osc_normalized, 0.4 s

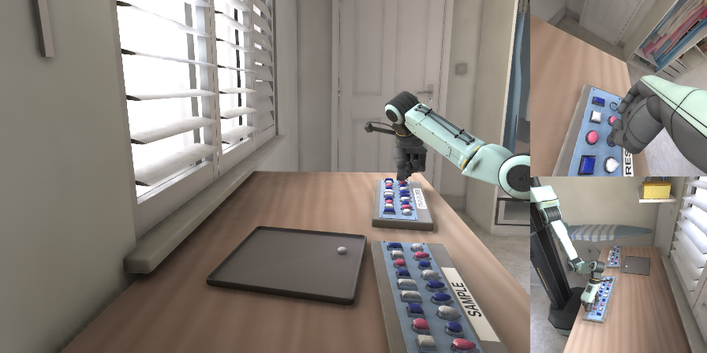R 493 -412 40, 0 0 -100, -31 -95 0, 5, tips 22 39 129, 24 74 131, 8 52 89, -13 48 79. Base. Camera 534 831 333, 31 -93 -22, -95 -31 -3

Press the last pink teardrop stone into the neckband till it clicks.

[-0.011, -0.048, -0.144, 0.000, 0.000, 0.000, 0.93, 0.000, 0.008, 0.000, 0.000, 0.000, 0.000, 0.000, -0.001, 0.006, 0.000, 0.000, 0.000, 0.000, 0.000, 0.000]
